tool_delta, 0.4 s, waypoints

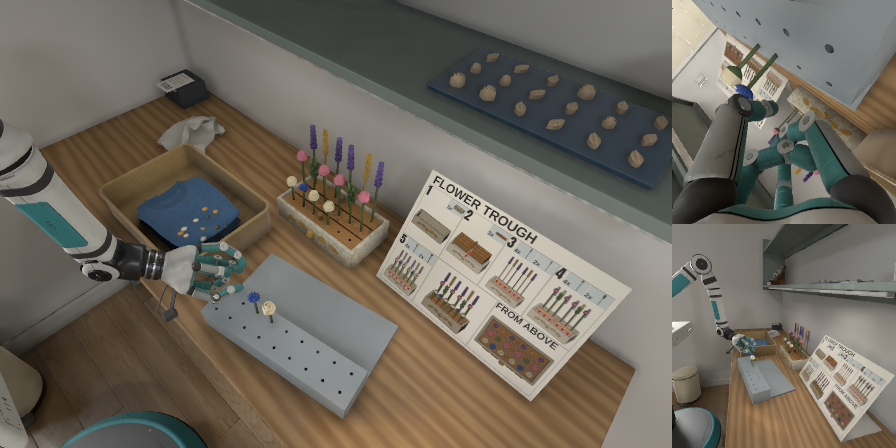R -197 725 475, 91 39 11, -6 -13 99, 38, tips 0 -25 147, -11 3 116, 17 23 147, -16 23 146, 21 7 90. Base. Camera 847, 1 76 65, 100 -2 0

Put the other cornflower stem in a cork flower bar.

R518453486522495493501t500500500i497501495m500500500r500500500l499500503 B500500500
